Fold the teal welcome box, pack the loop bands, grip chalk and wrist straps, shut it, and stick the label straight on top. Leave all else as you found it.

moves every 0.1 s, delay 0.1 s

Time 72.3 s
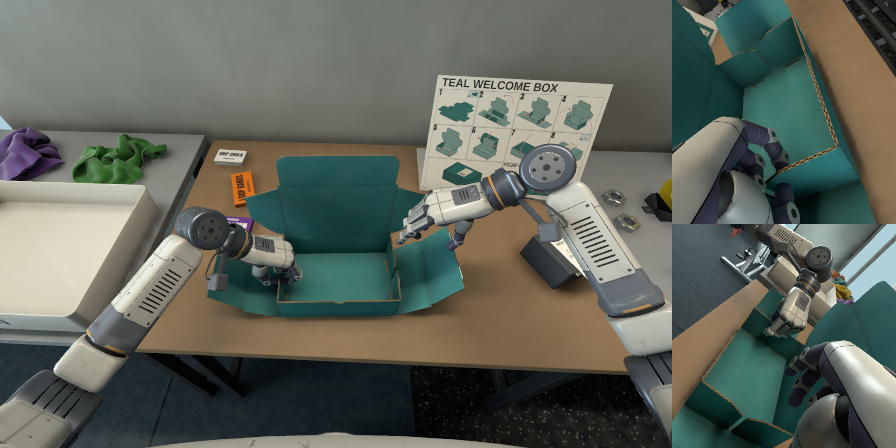C552 R541628337479598500402479501071t516497623i518599624m504566618r488552608l479540589e607613272 L468660334503600494403502477000t518460605i522447607m506455563r490457556l479459550e403626265 E500552

Rt500498499i501503499m500509499r501519498l500523495
Rl501509495
Ri500502500
Rt500499500
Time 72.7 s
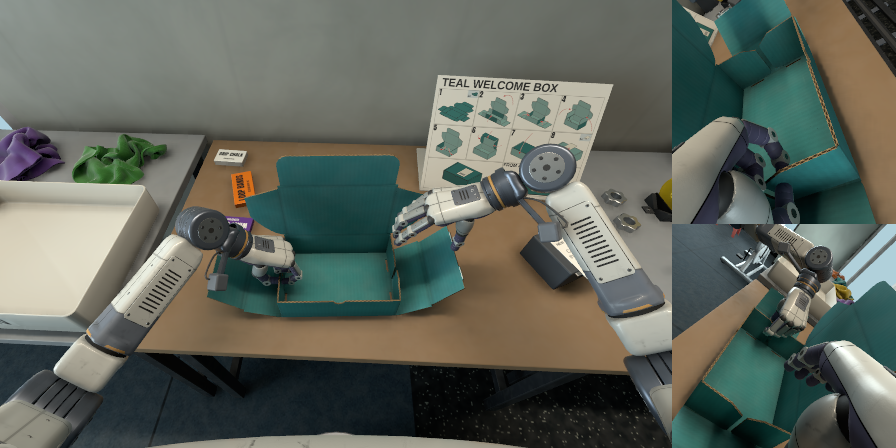C552 R541628337479598500402479501096t515489623i521604624m504605625r487604622l472600605e607613272 L468660334503600494403502477000t518460605i522447607m506455563r490457556l479459550e403626265 E500552

hold
hold
hold
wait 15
Lt505491496i499509493
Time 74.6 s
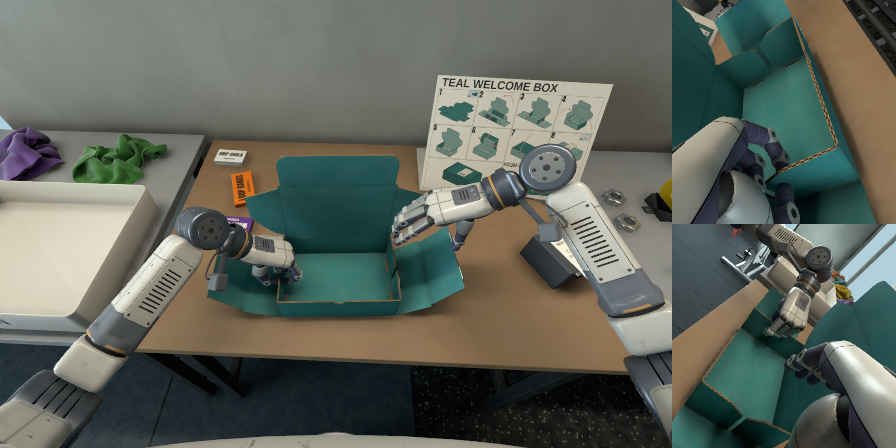C552 R541628337479598500402479501096t515488623i521606624m504606625r487606622l472602603e607613272 L468660334503600494403502477000t518460605i522447607m506455563r490457556l479459550e403626265 E500552

hold
hold
Li502507495
hold
